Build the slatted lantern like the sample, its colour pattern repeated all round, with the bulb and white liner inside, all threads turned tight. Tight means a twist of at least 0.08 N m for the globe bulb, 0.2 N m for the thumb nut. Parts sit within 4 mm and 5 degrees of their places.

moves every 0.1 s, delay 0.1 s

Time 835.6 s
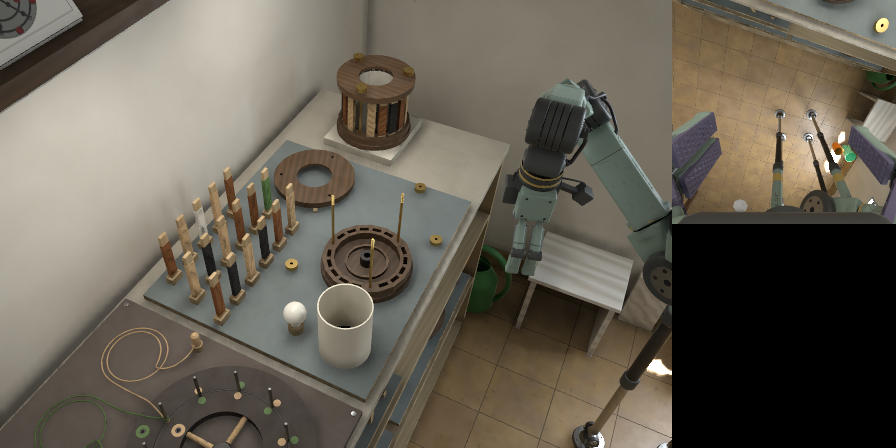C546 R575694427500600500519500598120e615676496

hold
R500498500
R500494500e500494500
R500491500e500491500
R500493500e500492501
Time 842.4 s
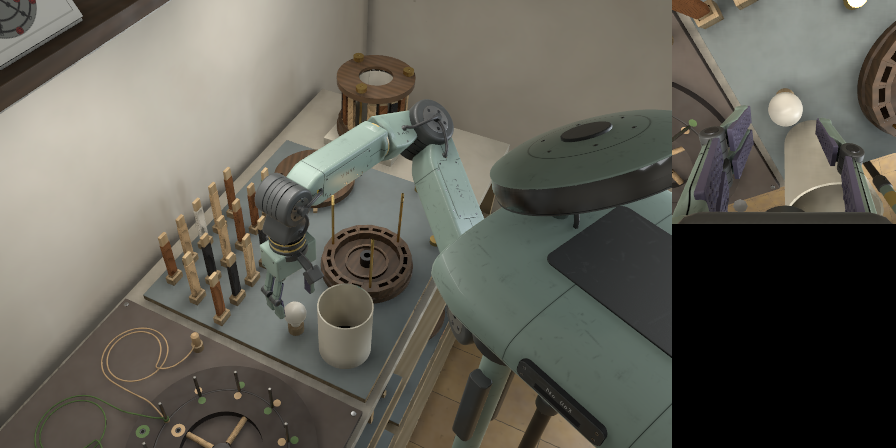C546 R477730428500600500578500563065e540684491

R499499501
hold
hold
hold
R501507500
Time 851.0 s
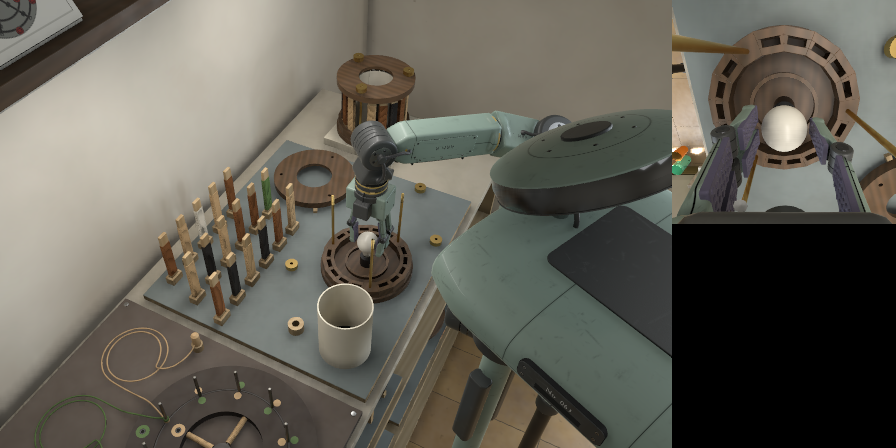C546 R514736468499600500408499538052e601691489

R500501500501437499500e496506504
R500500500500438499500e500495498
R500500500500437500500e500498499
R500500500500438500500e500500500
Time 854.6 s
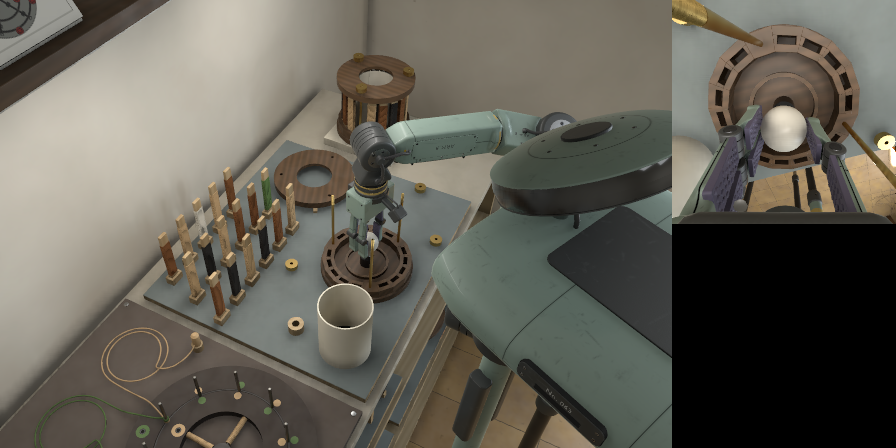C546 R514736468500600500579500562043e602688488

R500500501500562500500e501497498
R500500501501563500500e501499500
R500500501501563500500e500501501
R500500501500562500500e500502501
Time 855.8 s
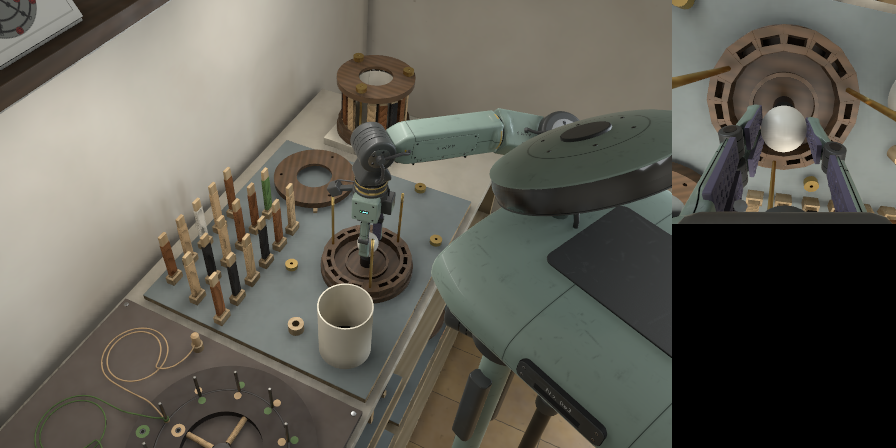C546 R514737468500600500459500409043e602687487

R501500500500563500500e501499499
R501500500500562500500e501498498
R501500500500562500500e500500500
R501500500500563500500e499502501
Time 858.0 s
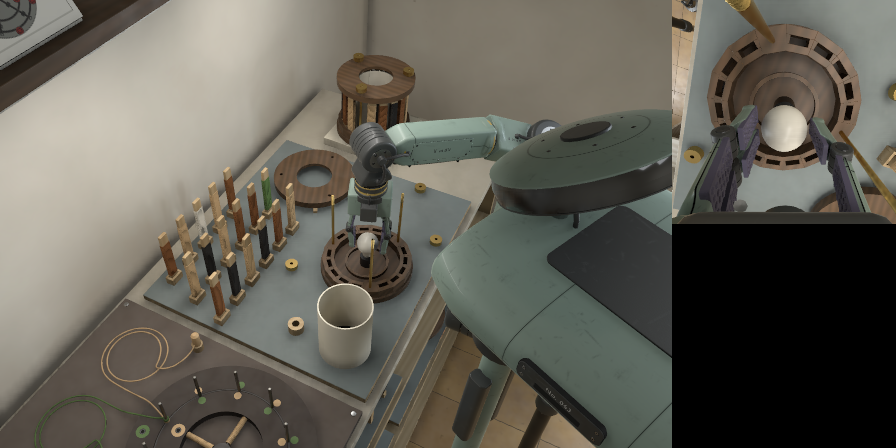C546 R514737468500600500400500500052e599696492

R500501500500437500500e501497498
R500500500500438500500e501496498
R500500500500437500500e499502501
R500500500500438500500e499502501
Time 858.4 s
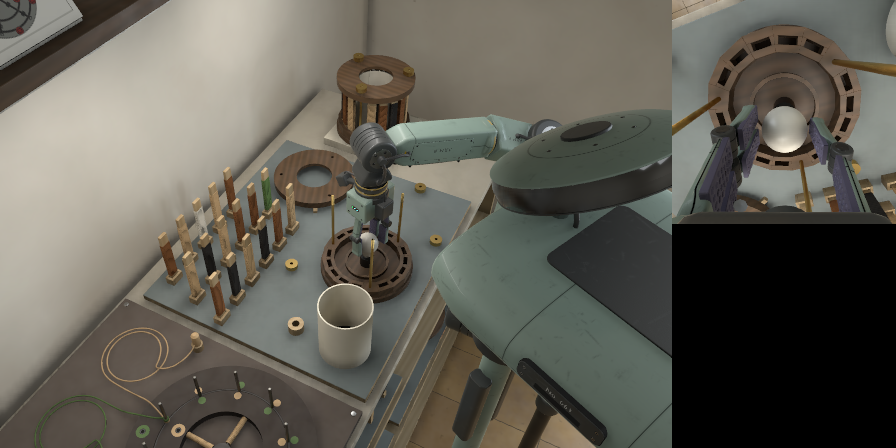C546 R514737468500600500437500423052e600696492

R500500500500437500500e500500500
R500500500500437500500e500498499
R500500500500437500500e500500500
R500500500500437500500e500500500
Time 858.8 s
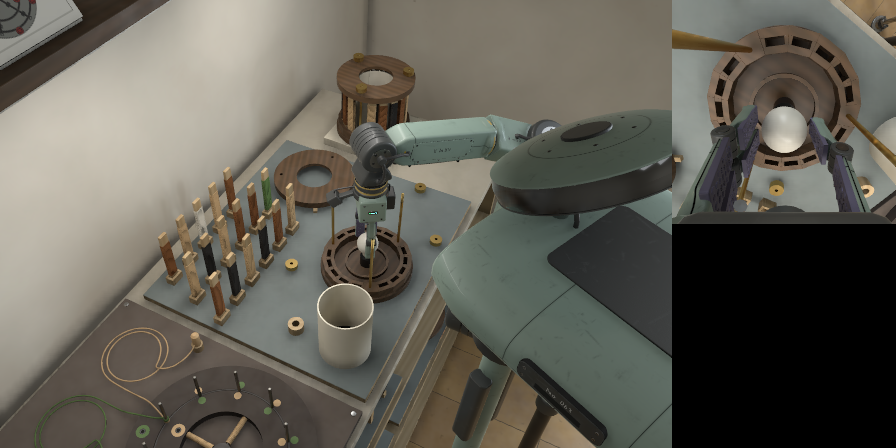C546 R514737468500600500519500402052e599696492

R500500500500437500500e500500500
R500500500500438500500e500500500
R500500500500436500500e501498499
R500500500500437500500e500502501
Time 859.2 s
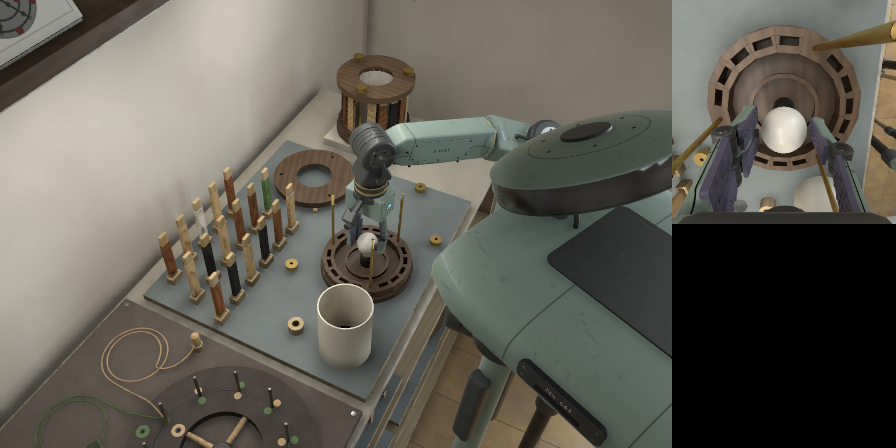C546 R514737468500600500589500454052e599696492

R500500500501438500500e499503502
R500500500500437500500e500501501
R500500500500438500500e502496498
R500500500500437500500e501498499
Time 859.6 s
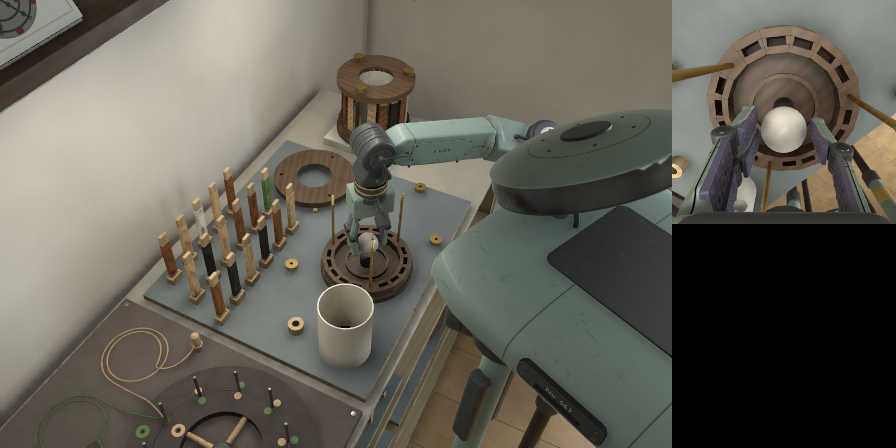C546 R514737468500600500592500539052e599697492

R500500500500437500500e501499499
R500500500500438500500e498504502
R500500500500436500500
R500500500500441500500e487528514
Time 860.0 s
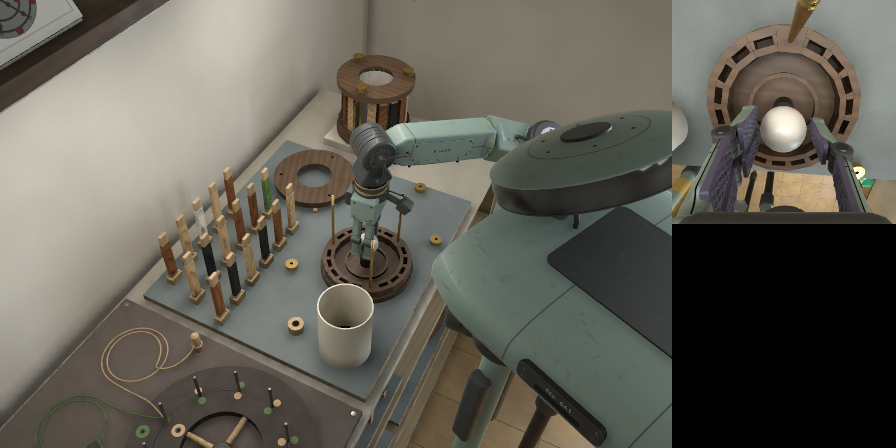C546 R514737468500600500528500596052e599697492

R500501500500463500500
R500500500501485500500
hold
hold
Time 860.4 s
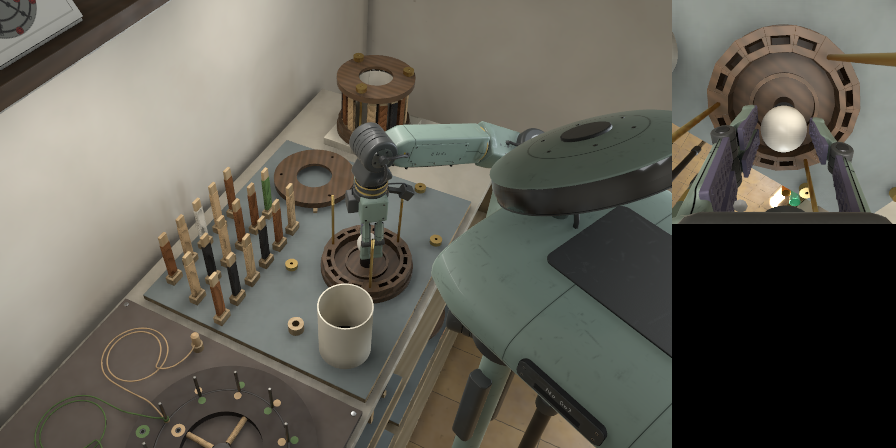C546 R514737468500600500483500599052e596705496

R500500500500511500488
R500500500500524500500
R500500500500541500500
R500500500499554500500e514467483
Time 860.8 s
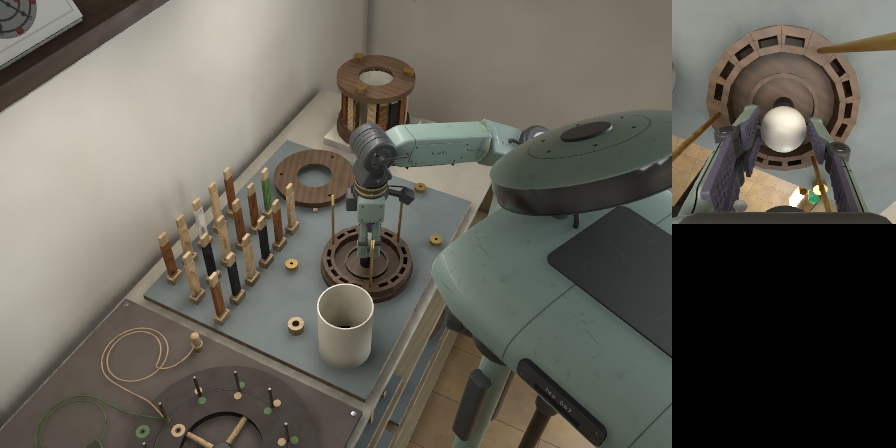C546 R514737468500600501505499600045e597702495

R501500500499562500500
R501500500500562500500
R500500500500562500500e506481488
R500500500500563500500e502494496
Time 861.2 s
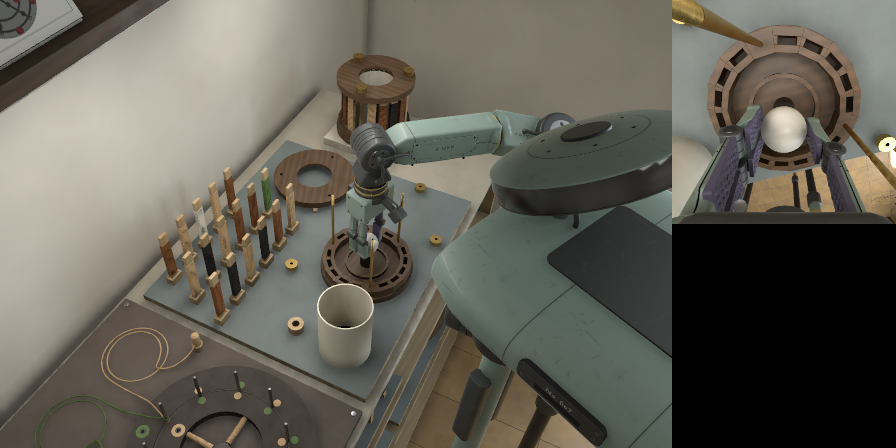C546 R514737468500600500579500562043e602688488

R500500500500563500500e500503502
R500500500500562500500e500501501
R500500500500563500500e501500500
R500500500500563500500e501500500
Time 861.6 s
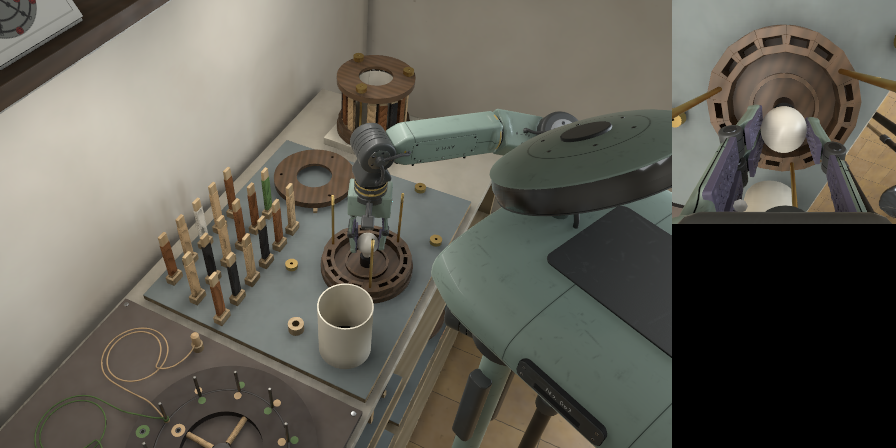C546 R514737468500600500597500477043e602687487

R500500500500562500500e500500500
R500500501500564500500e500501501
R500500501500562500500e500502501
R500500501500564500500e500501500
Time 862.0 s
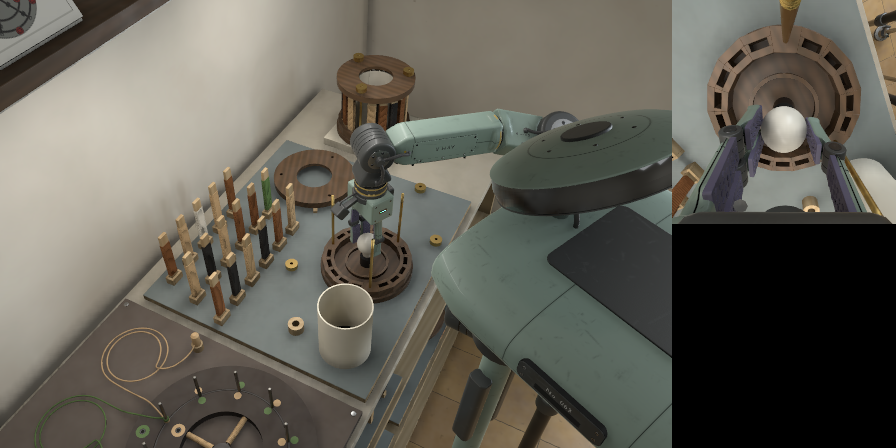C546 R514737468500600500544500410043e602687487

R500500500500562500500e501500500
R500500500500563500500e501500500
R500500501500563500500e500501501
R501500501500563500500e500500500
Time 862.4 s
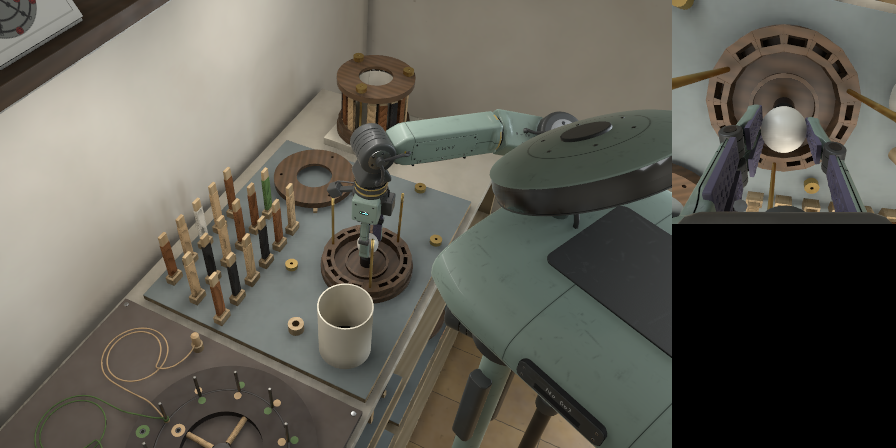C546 R514737468500600500459500409043e602687487

R501500501500563500500e501499499
R501500501500563500500e500501500
R500500501500562500500e500502501
R500500501500563500500e500501501
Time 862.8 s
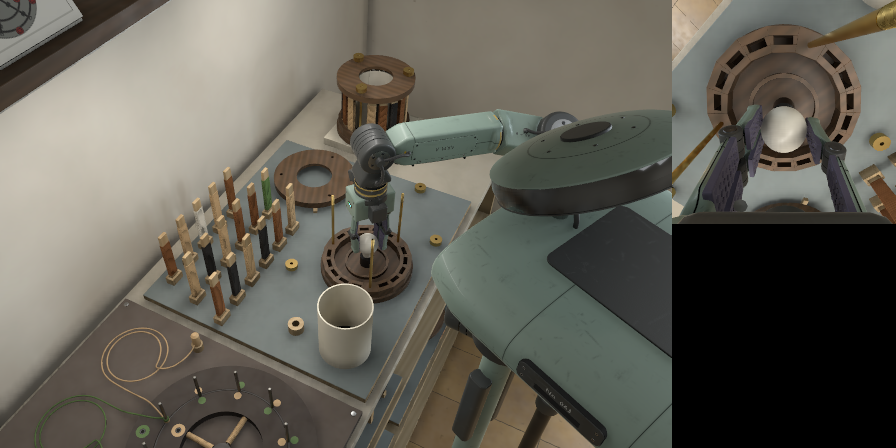C546 R514737468500600500404500474043e602687487

R501500500500563500500e501498498
R501500501500563500500e501498498
R501500501500563500500e504488492
R501500500500559500500
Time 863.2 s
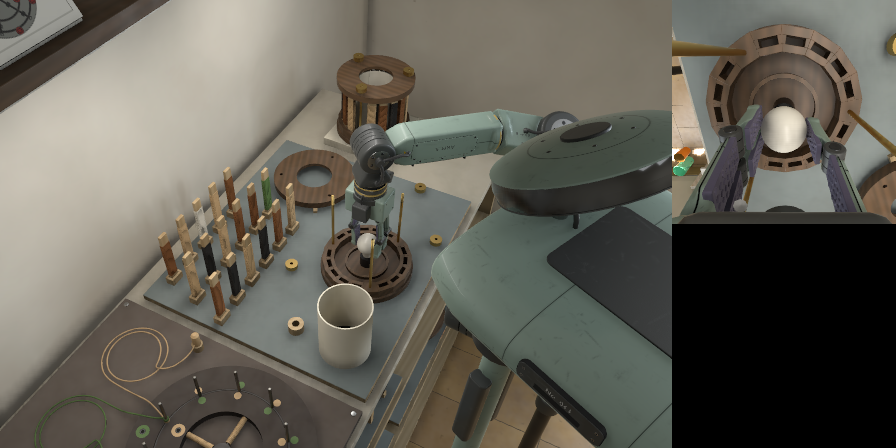C546 R514737468500600500419500559043e602687487

R501500500500538500500
R501500500500515500500
hold
hold
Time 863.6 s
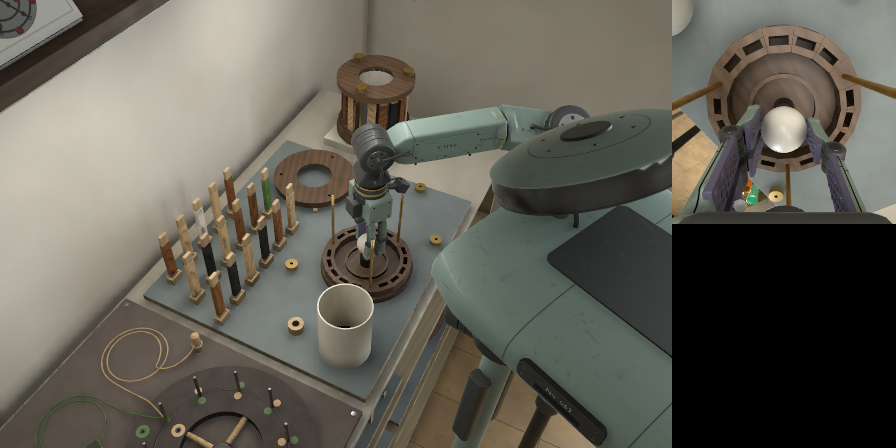C546 R514737468499600500453500588043e604680482

R501500500500488500509
R501500500500476500500e497517511
R500500500500462500500
R499500500501453500500
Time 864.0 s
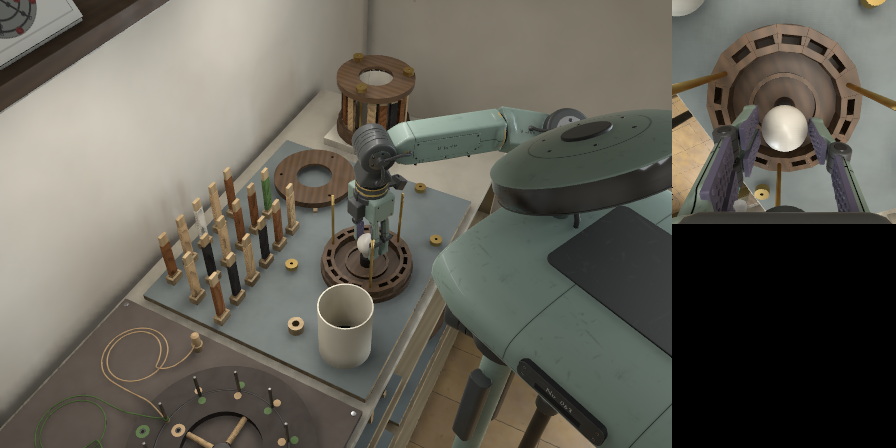C546 R515737468499600500434500576052e604683484

R499500501501448500500e489532520
R500500500500446499500
R500500500500447499500e493516510
R500500500500448500500e499503502
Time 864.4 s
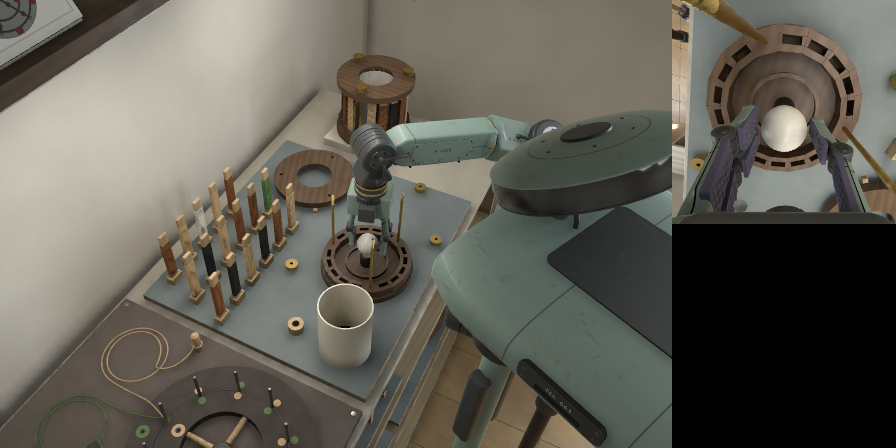C546 R514737468500600500401500512052e600696492

R500500500501448500500e501497499
R500501500500446500500e500500500
R500501500500446500500e500500500
R500500500500446500500e500501500
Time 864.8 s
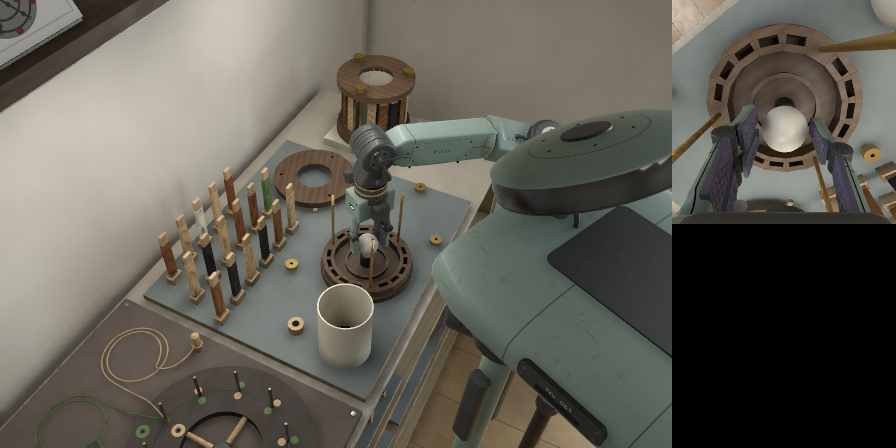C546 R514738468500600500419500441052e599696492

R500499500500446500500e500500500
R500500500500450500500e499502501
R500500500500468500500
R500500500500487500500
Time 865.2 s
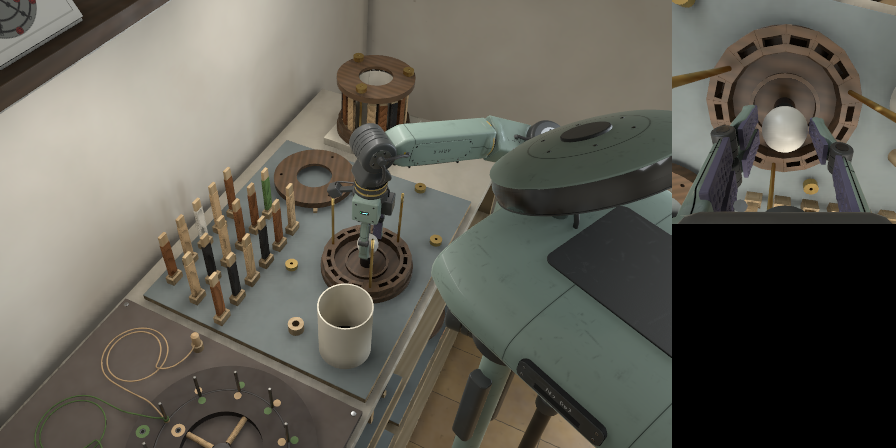C546 R514737468500600500477500403052e599697492

Re501498499
hold
hold
R500500500500511500488
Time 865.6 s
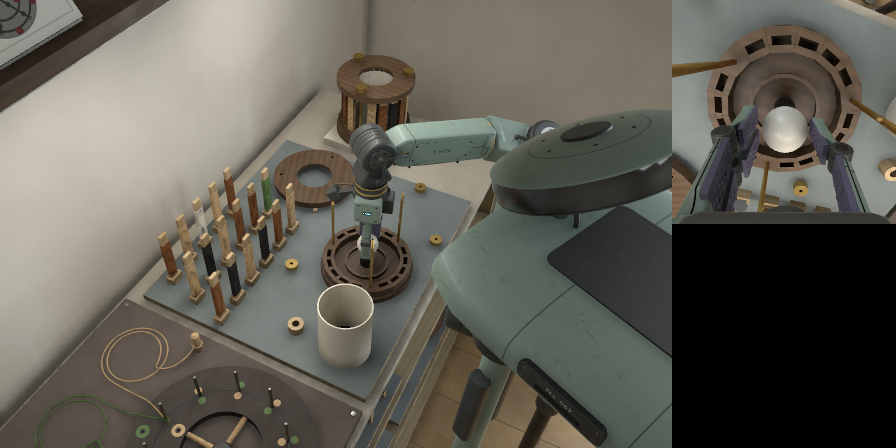C546 R514737468500600500482500402052e599697492

R500500500500524500500
R500500500500537500500
R500500500500546500500
R500500501500552500500e506483489
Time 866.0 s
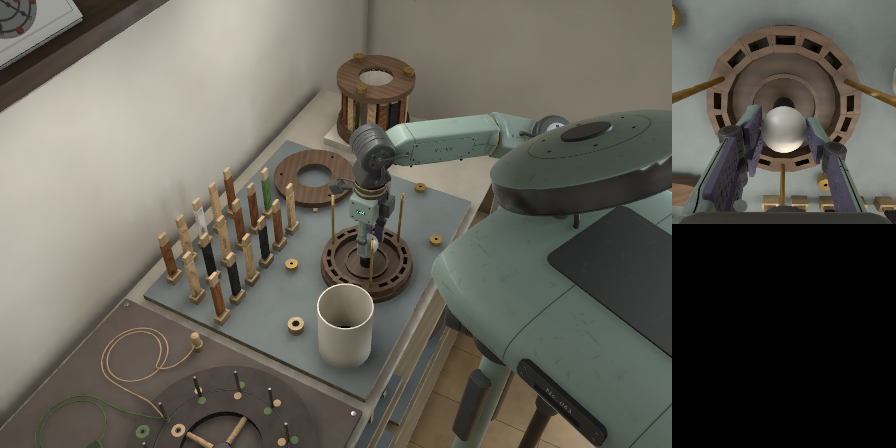C546 R514737468500600500447500415043e601692490

R500500500500552500500e501497498
R500500501500553500500e500502501
R500500500500552500500e500500500
R500500501500553500500e500500500
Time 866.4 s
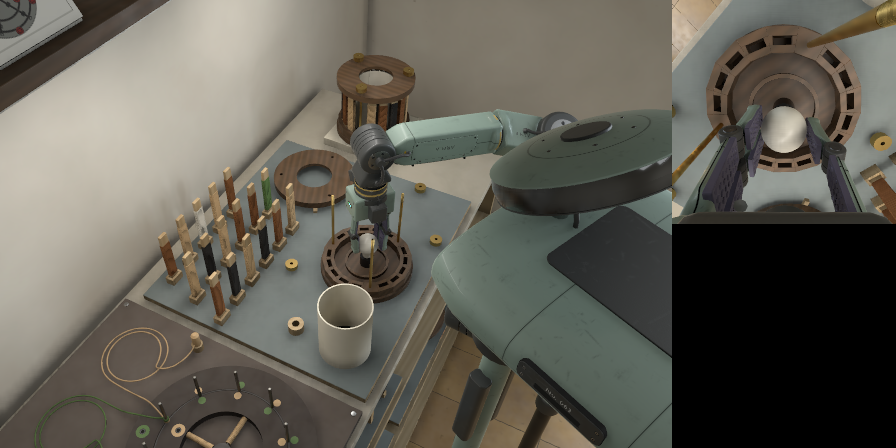C546 R514738468500600500404500473043e602687487

R501500501500552500500e500499499
R501500501500553500500e500499499
R501500501500550500500e502492494
R501500500500533500500
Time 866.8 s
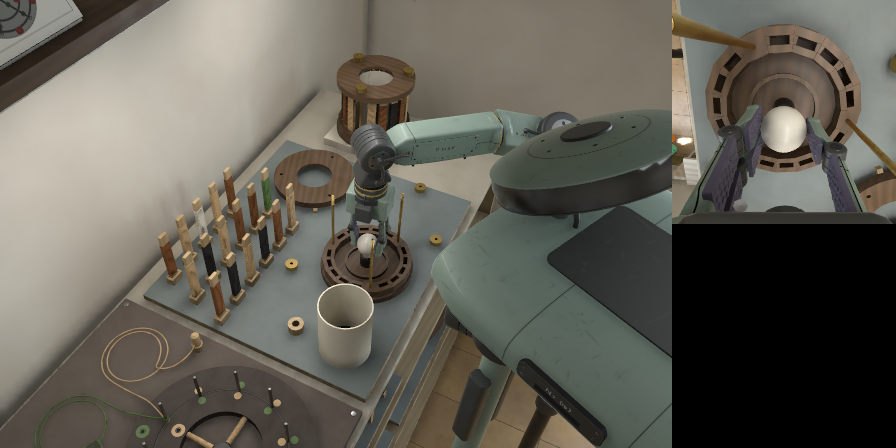C546 R514738468499600500410500544044e602687487

hold
hold
R501500501500501499500
hold
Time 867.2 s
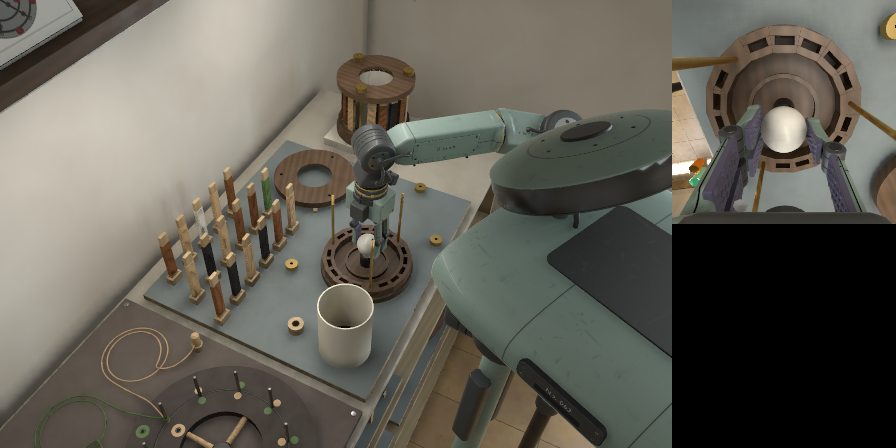C546 R514738468499600500420499561043e603685485

R501500500500501500513
hold
hold
hold
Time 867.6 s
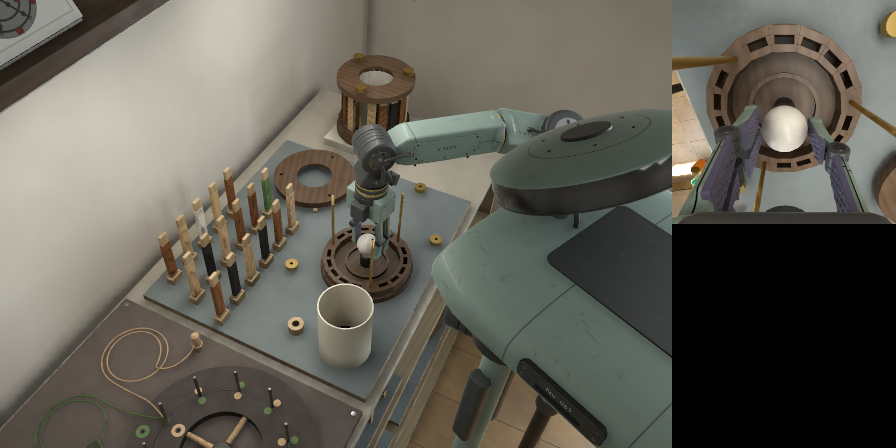C546 R515738468499600500421499562052e604685485

R499498500
R500489500
R500478500
R500464500
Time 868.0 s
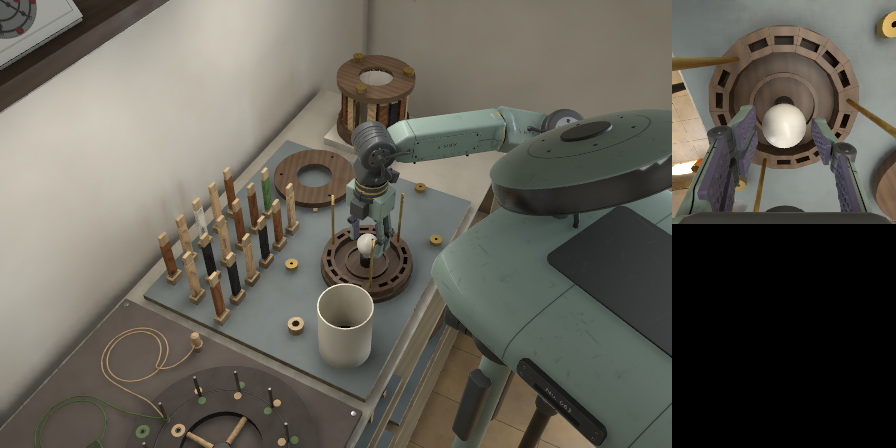C546 R515735468499600500421499561056e603684485

R500456500
R500459500
R500469500e494491497
R500484500
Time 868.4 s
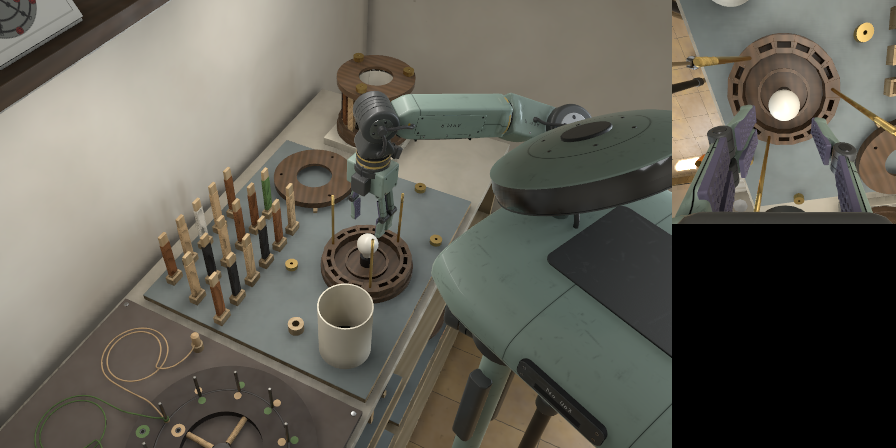C546 R515719468499600500421499562056e602678482

hold
hold
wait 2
R499492499500500499540
R499484496500499499540
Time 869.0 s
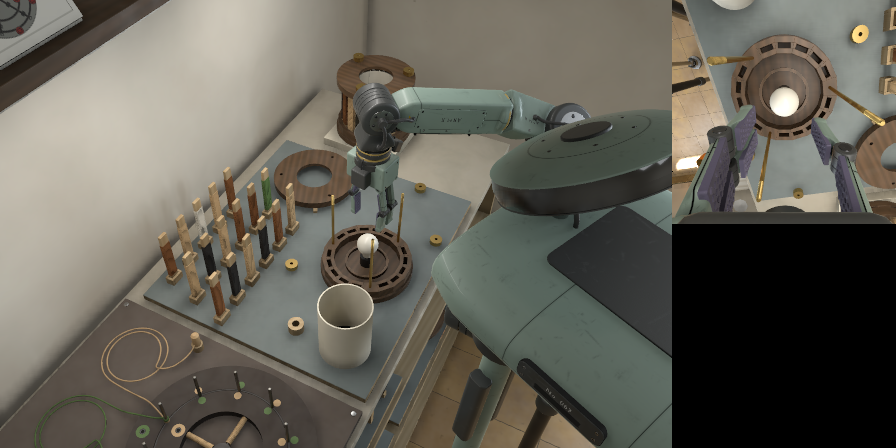C546 R515716468499600500421499561056e602677482

R496483487500498500540
R494489476500495500540
R490498462500492500540e479496508
R487504450500490500540e469500514
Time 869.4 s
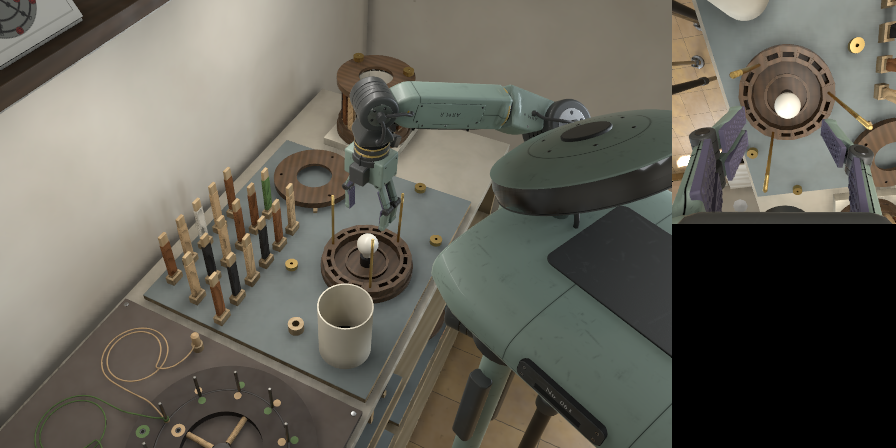C546 R513710463500600500419500559079e599673480

R484507443500488500500e463494511
R484507440500487500500e453494511
R484506438499487500500e445495512
R485507440499487500500e440497509
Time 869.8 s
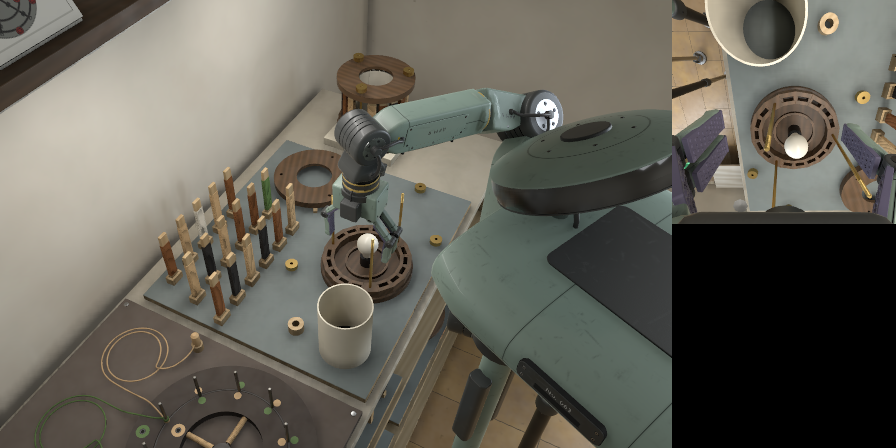C546 R508712441500600501411500545114e584671485

R487510450499490500500e446497504
R490513463499493500500e454504505
R494516478499496500500e470506505
R497518490e486506504
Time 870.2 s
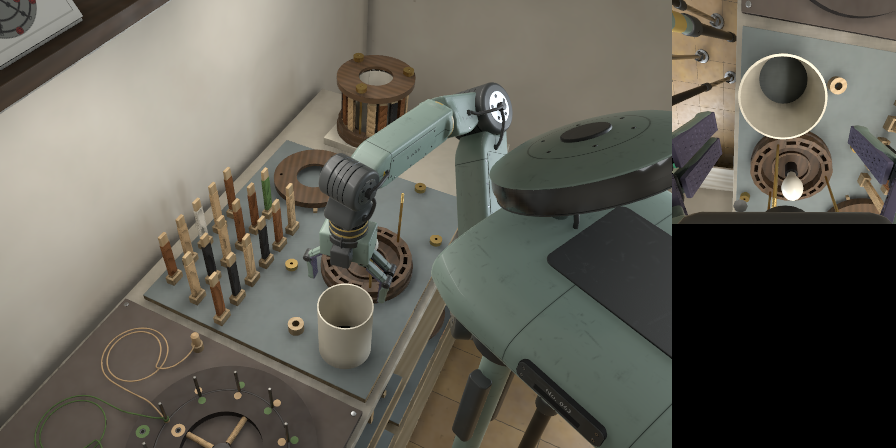C546 R503716421500600501405500532119e562670487

R500512497
hold
hold
hold
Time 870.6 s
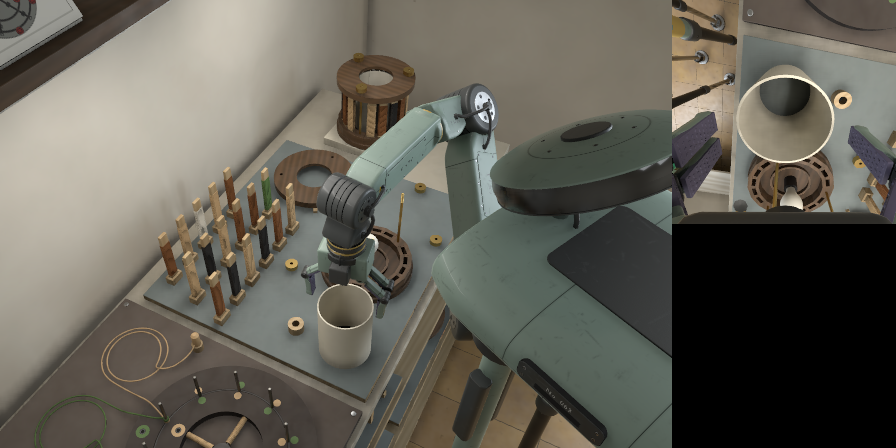C546 R502721418500600500405500530119e558671487

R499507501
R498515501e491512508
R498524500e484520512
R499528500e488519511
R500525500e496510506
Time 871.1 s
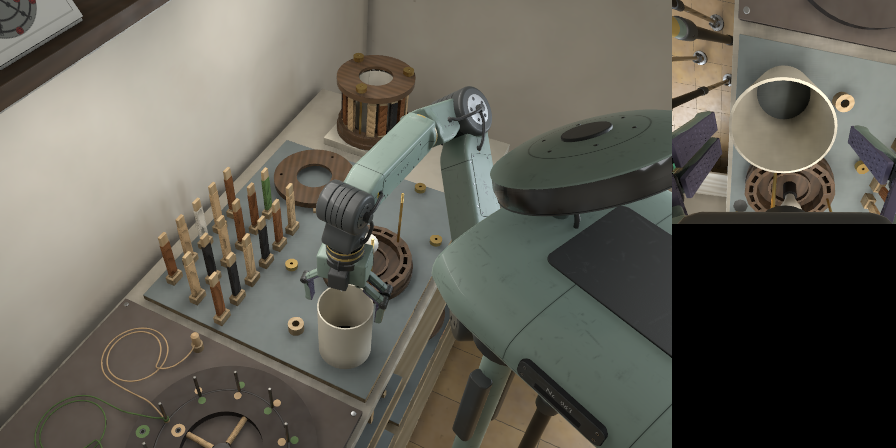C546 R502727418500600500405500530119e555676490

R501518500e499505503
R500509500
R500503500
hold
